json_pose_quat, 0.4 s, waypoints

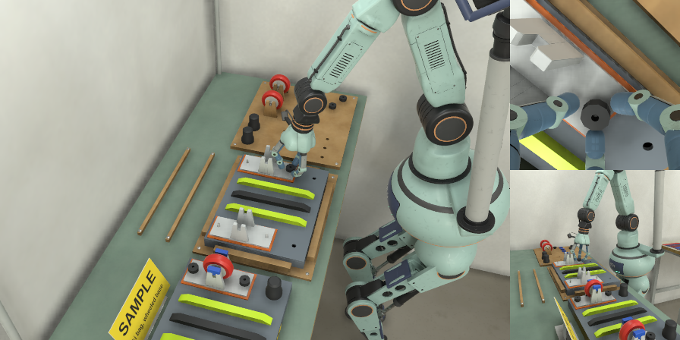R 352 17 54, 14 -3 -99, -99 3 -14, 32, tips 0 -24 147, 21 12 147, -20 12 146. Base. Camera 384 1141 1074, 5 -73 -68, -100 -7 1
{"arm": {"position": [0.352, 0.017, 0.054], "rotation": [0.040, -0.693, 0.717, -0.062], "gripper": 0.032, "thumb": [0.000, -0.024, 0.147], "index": [0.021, 0.012, 0.147], "middle": [-0.020, 0.012, 0.146]}, "base": [0.000, 0.000, 0.000]}

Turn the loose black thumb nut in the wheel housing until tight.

{"arm": {"position": [0.352, 0.016, 0.054], "rotation": [0.041, -0.693, 0.717, -0.061], "gripper": 0.022, "thumb": [0.000, -0.018, 0.147], "index": [0.016, 0.009, 0.147], "middle": [-0.016, 0.010, 0.147]}}
